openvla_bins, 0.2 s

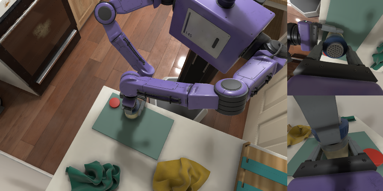R -60 72 974, -34 92 -22, -94 -32 11, 74. L -55 42 919, -4 41 91, -28 87 -41, 73. Base. Camera 992, 3 -40 -92

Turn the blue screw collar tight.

128 128 128 128 128 128 165 128 128 128 127 145 163 175 128 128 128
